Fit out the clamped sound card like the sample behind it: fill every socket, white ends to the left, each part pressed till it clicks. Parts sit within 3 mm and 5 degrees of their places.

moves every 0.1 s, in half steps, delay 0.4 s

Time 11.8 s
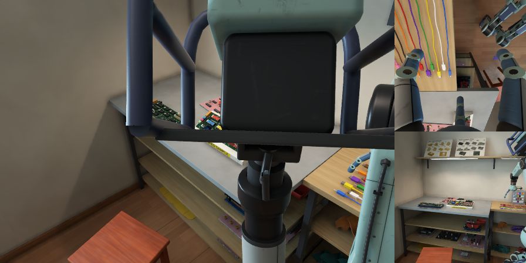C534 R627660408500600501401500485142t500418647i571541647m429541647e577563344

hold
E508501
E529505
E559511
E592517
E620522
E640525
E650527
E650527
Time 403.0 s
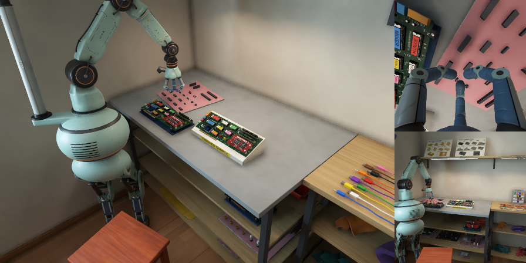C534 R460683634499600500582501557015t500484632i514507633m486508632e409553605

R530510530502502497500
R513506512
R504502505
hold
R500502500502500501500
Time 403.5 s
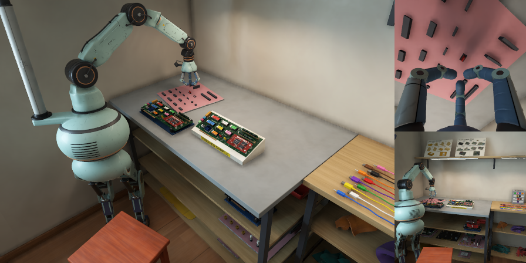C534 R481684655500600499586501551015t500484632i514508633m486508632e421572614

hold
hold
hold
R496510502
R492522504
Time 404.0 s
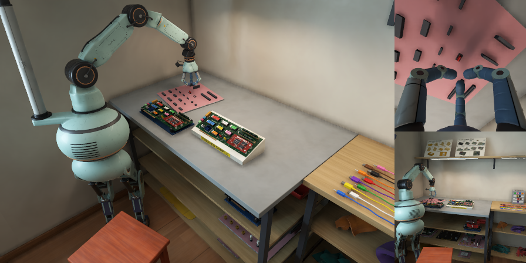C534 R482685656500600500586500551015t500484632i514508633m486508632e422574615

R490532507
R488538506
R490538503
R493536502
R496528502
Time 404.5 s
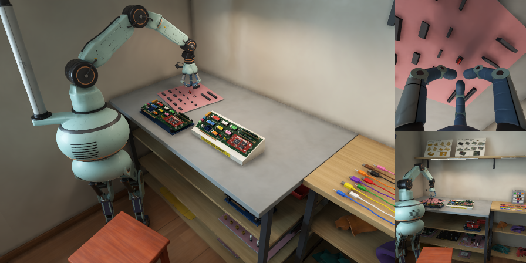C534 R480688656500600500586500551015t500484632i514508633m486508632e422575616

R499520502
R500512500
R500506500
R500504500
hold
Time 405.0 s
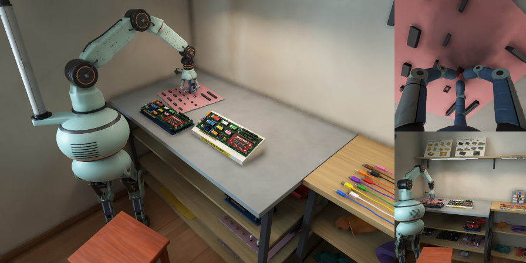C534 R479697657500600500586500551015t500484632i514508633m486508632e423580618

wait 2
Rt500505500i495498500m504498500
hold
Rt500505500i495497500m504498500
Rt500504500i495497499m504497500
Rt500499500i500499499m504497500
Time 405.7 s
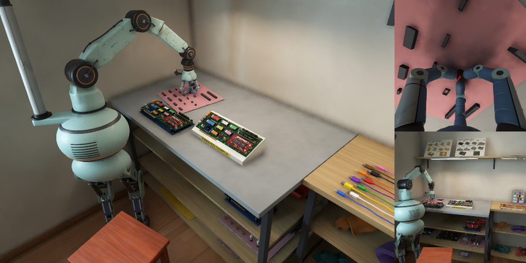C534 R479699657500600500586500551015t500484632i514508633m486508632e423581618

Rt500500499i498499499m500499500
Rt500503498i496497497m503499498
hold
hold
Rm502498497
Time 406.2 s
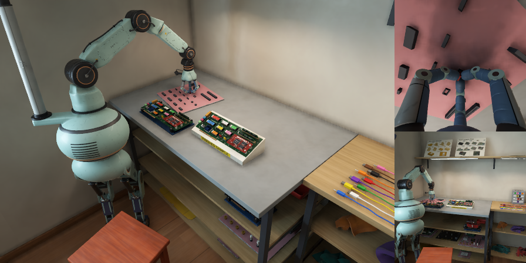C534 R479699657500600501586500551006t500489633i509505634m491505633e423581618

hold
Rm503498497
Rm503498498
R500492500i495497497
R500478500
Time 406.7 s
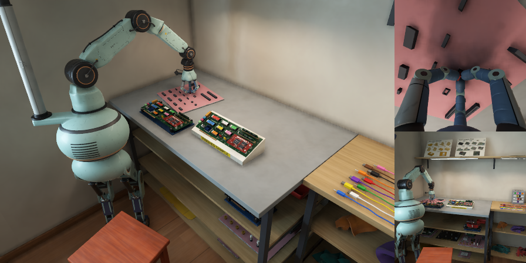C534 R479699657500600501586500551005t500489633i509505633m491506633e423581618

R500458500
R500438497
R494432488
R486436472
R477452448498498499500
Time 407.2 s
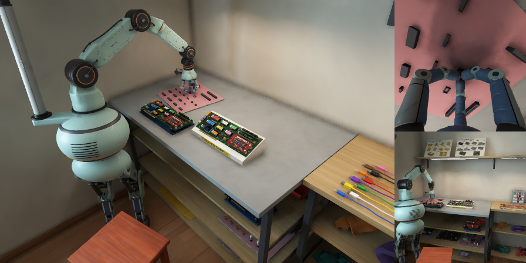C534 R479697657500600501586500551005t500489633i509505634m491506632e423579618

R464474421498494499500
R454490401499492502500
R447496388499494502500t500503498i495496496
R447498388499494502500m504497497
R446500385499492502500
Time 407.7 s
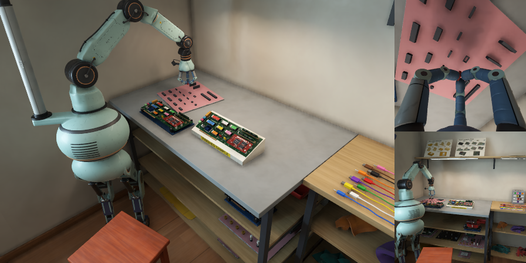C534 R476681651501600501586499551005t500489633i509505634m491506632e417566612

R445500384499492502500
R446500385499494502500
R447500388499494502500
R448500389499492502500
R452502397497492500500
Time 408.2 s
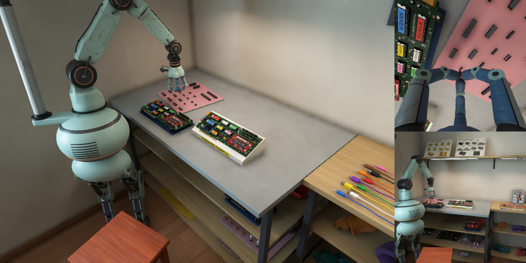C534 R462679621501600501582499557005t500489633i509505634m491506632e410550599

R459506414
R471508438499496502500
R485506466
R494504485m503498498
R498504496498500499500i496496496m502498498
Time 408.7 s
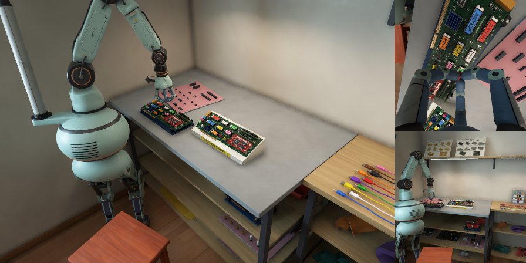C534 R448679591500600501578499562005t500489633i509505634m491505632e404541586

hold
R500500500
hold
hold
R496510502
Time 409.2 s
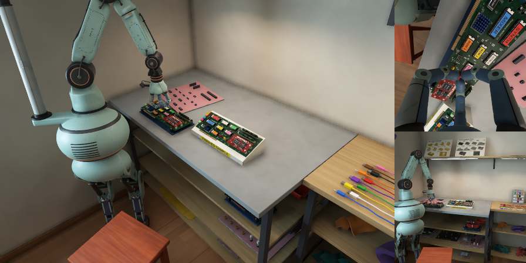C534 R443681582500600500577500564005t500489633i509505634m491506632e404540582

R492520501
R489528502m503498498
R489532504
R492532504i495496496
R493528502
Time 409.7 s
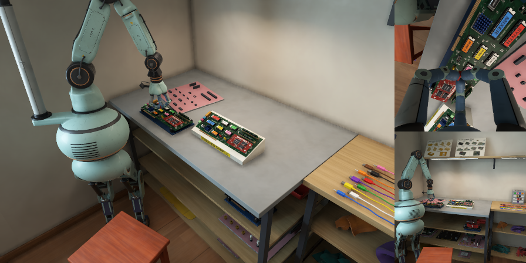C534 R443682582500600500577500564005t500489633i509505633m491506632e405540582

R497520500
R497514500
R500510500
R500508500
R500506500
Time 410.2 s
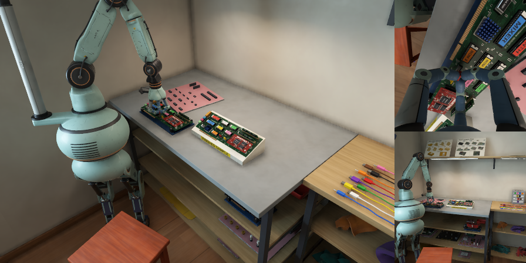C534 R440690583500600500577500564005t500489633i509505634m491506632e411545585

R500504500
hold
hold
Rt500502499i496497497m502498499
Rt500501500i499499499m501499500
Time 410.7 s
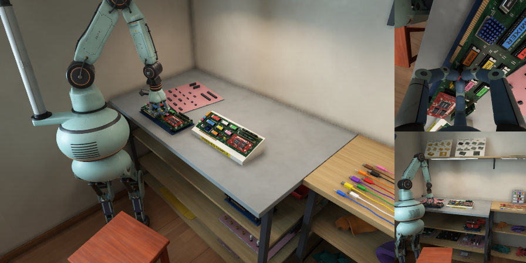C534 R440693582500600500577500564005t500489633i509505634m491506632e414547586

Rt500499500i501501500m499501500
Rt500497500i503502500m497502500
Rt500496500i504502500m496502500
Ri504502500m498501500
hold
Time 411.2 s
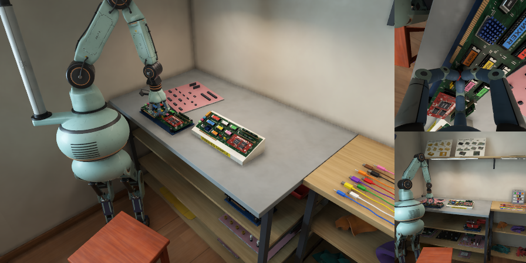C534 R440693582500600500577500564006t500489633i509505634m491506633e414547586

Ri501500500
Ri500500499
R500498500
R500494500m499500500
R500490500
R498488499
